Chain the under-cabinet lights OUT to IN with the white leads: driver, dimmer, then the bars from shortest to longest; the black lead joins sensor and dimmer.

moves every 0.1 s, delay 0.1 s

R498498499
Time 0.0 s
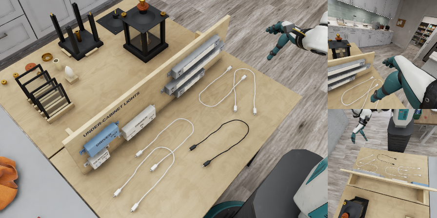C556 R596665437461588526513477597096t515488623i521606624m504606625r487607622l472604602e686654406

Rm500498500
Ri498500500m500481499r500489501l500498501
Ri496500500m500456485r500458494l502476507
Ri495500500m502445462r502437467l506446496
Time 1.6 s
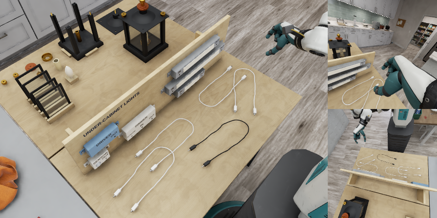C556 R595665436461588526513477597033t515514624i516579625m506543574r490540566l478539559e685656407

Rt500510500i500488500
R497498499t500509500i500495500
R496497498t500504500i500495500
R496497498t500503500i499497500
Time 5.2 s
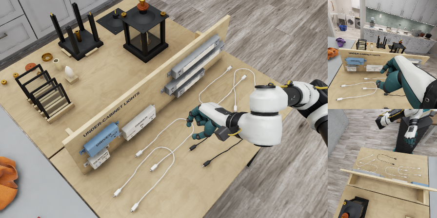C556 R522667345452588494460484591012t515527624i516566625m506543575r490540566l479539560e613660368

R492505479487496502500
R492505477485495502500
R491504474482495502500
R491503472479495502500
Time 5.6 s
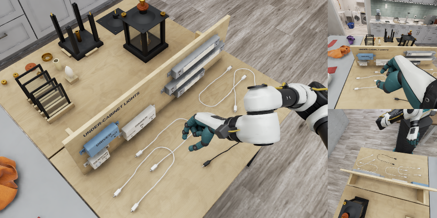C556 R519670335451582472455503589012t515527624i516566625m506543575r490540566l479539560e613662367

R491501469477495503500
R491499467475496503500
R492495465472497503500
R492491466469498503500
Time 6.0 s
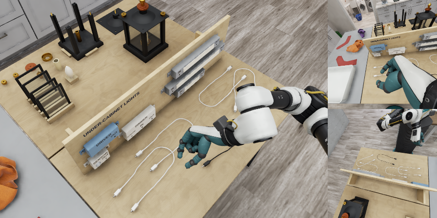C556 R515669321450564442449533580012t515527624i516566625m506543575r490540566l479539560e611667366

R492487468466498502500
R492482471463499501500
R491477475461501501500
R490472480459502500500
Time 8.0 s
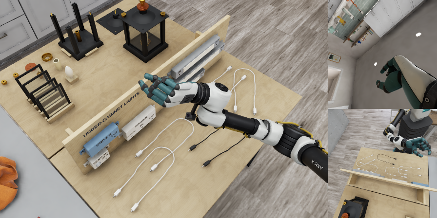C556 R488641372414478546469451418012t515527624i516566625m506543575r490540566l479539560e605696351

R484550537446496492500
R485554529448495492500
R486558521449495492500
R486559514449495493500
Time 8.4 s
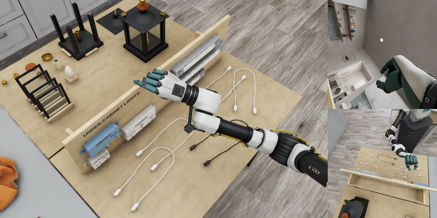C556 R482667385411524538464411472012t515527624i516566625m506543575r490540566l479539560e603701346

R486555506450494495500
R487545498453493498500
R486533493456493502500
R485522489457493504500
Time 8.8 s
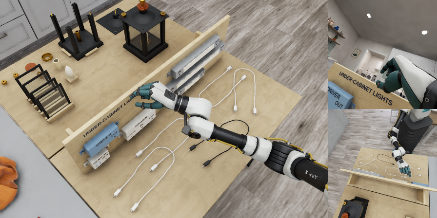C556 R475688385409542503461414533012t515527624i516566625m506543575r490540566l479539560e598705340

R484514486459492506500
R484516484461492504500
R487528485465492496500
R494538488476493487500
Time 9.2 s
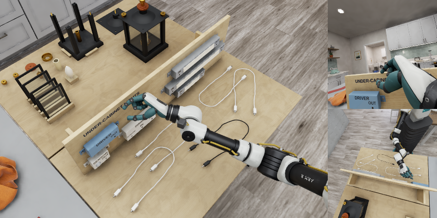C556 R468697378410532471457444571012t515527624i516566625m506543575r490540566l479539560e592707337

R503542492487494482500
R509542494493495481500
R512538495495495482500
R513536495496496483500
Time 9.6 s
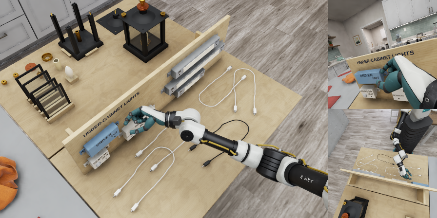C556 R471716375423548458440469574012t515527624i516566625m506543575r490540566l479539560e593707337

R514531496497496484500
R513527495497496486500
R513523496497497487500
R513520496497497489500
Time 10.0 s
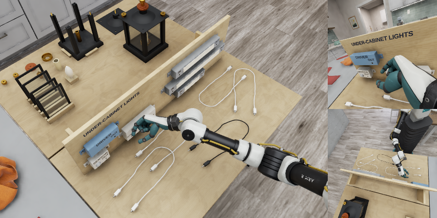C556 R477730373437561451432486572012t515527624i516566625m506543575r490540566l479539560e594707337

R512517496497498491500
R510513496498498492500
R508511497498498493500
R506507498499499495500
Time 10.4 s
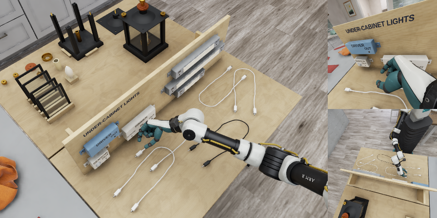C556 R482737372446566447428497570012t515527624i516566625m506543575r490540566l479539560e595707338

R505504498499499497500
hold
R502499499500500499500
hold
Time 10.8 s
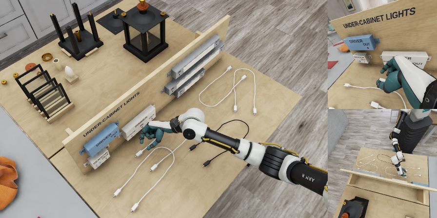C556 R483738372449567446428500569012t515527624i516566625m506543575r490540566l479539560e595707338

R500498498
hold
R500500499
R498506501
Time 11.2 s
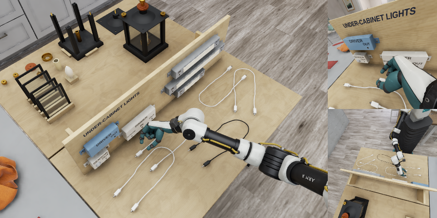C556 R483739372449567446428500569012t515527624i516566625m506543575r490540566l479539560e595707338

R495512503501500500500
R494516503502500499500
R494518503503500497500
R493518502504500496500
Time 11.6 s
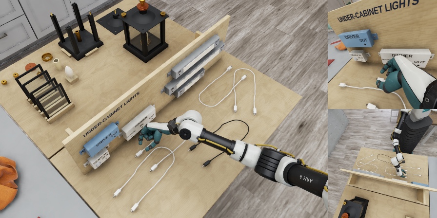C556 R480746373450569448428500569012t515527624i516566625m506543575r490540566l479539560e589707336

R493517501505500496500
R494517499505499496500
R495516498504499497500
R495514497
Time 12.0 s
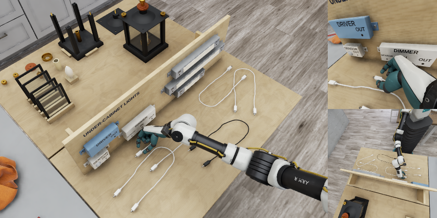C556 R478754374455575451427500568012t515527624i516566625m506543575r490540566l479539560e581706333

R497511497
R498506497501501500500
R500502497
R500499498
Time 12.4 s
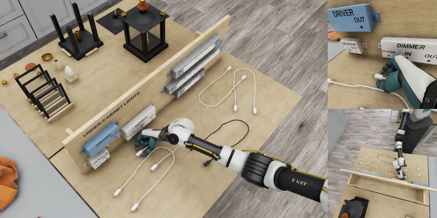C556 R476758373455575452427500569012t515527624i516566625m506543575r490540566l479539560e579706331

hold
hold
Rt500504500i500497500
hold
Rt500504500i500497500
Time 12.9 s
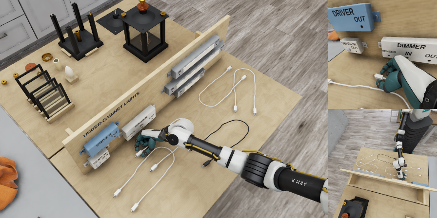C556 R476758373455575453427499569009t515530624i516564625m506543575r490540566l479539560e579705331

Rt500504500i500497500
Ri500497500
Rt499503500i500496500
Rt499503500i500496500
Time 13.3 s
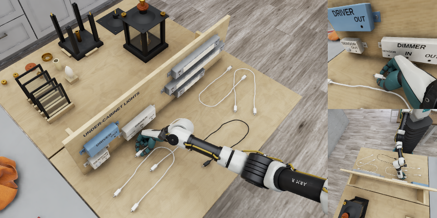C556 R476758373455575453427499569003t515534624i516561625m506543575r490540566l479539560e579705331

Rt499504500i500496500
Rt500503499i500497499m500500499
Rt501509497i502491497m500500497r500500497l500500498
Rt502515494i503486494l501500497
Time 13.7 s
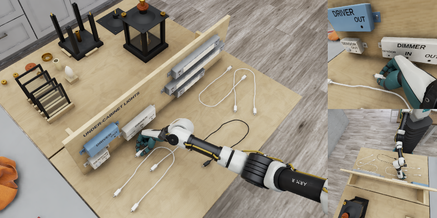C556 R476758373455575453427500569001t515535624i516559625m506543574r490540566l479539559e579705331

Ri502486494m500500497r500500497
Rt501511496i501489496m500500497r500500497l501501497
Rt501509498i501491498m500500497r500500497
Rm500500497r500500497l500500498
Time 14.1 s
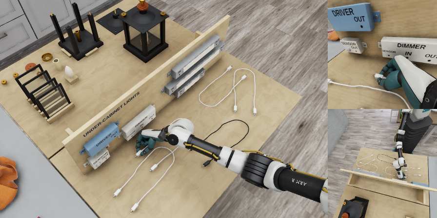C556 R476758373455575453427499569001t515535624i516559625m506544570r490540562l479540555e579705331

Rm500500497r500500497l500500498
Rm500500497l500500498
Rm500500497r500501497l500501498
hold
R502498499m500500497l500501498
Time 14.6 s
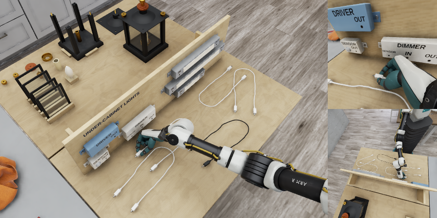C556 R476758373454575453427499569001t515535624i516559626m506544566r490541558l478541552e579705331

R503498499
Rm500501498r500501499l500501499
hold
hold
R505488499t501509497r499501499
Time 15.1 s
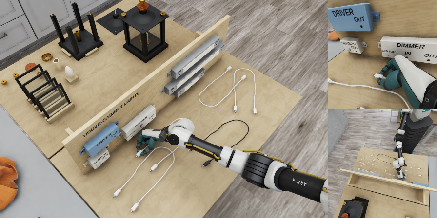C556 R477758373454575453427499569001t515535624i516559626m506545563r490542556l478542551e579706331

R509478499498501499500
R514474498492506498500
R519477496485512496500
R522482496481517494500t501510497i501490496r500501500
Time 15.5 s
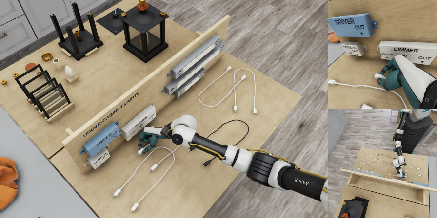C556 R482750373453572449434510574001t515535624i516559626m506545563r489542556l478542551e588708333

R522487496478520494500t501513496i502487495
R521491497477522494500t502515495i503485494
R519494498478524493500t501513496i502488496
R517496500479525493500t501509497i501491497
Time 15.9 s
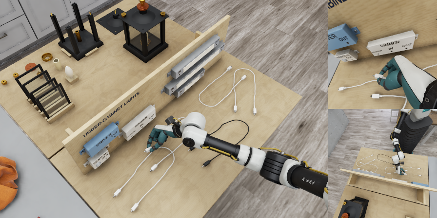C556 R490746372443561444458536583001t515535624i517558625m506545563r490543556l478542551e599710335

R514497502480527494500t501510497
R510497504482528495500t501509497
R507498506483529496500
R504499508484530496500
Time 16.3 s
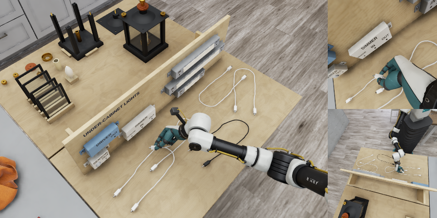C556 R494745374427552455495562579001t515535624i516558625m506545563r490543556l478542551e602710335

R501500511485530497500
R497500513487530498500
R493500515488530499500
R490500516490527499500
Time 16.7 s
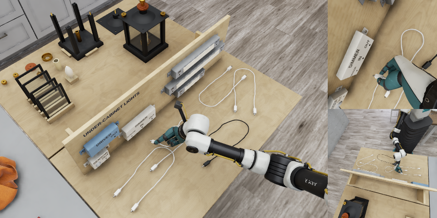C556 R494745380415548479528576559001t515535624i516558625m506545563r490543556l478542551e596711332

R487501516493522500500
R487502515496515500500
R488501512498508500500
R492500508499504500500
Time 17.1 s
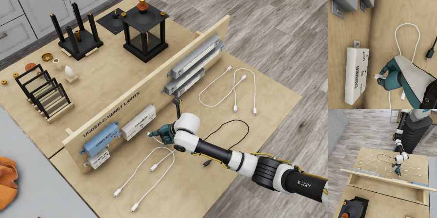C556 R488747388412547499542581541001t515535624i516558625m506545563r490543556l478542551e585709330

R495499504
R498498502
hold
hold
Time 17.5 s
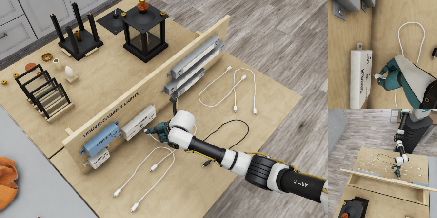C556 R486747390412547501543581540001t515535624i516558625m506545563r490543556l478542551e582708330

R501498499
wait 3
R499498501
R497499504501500501500
R496498505
R496498504
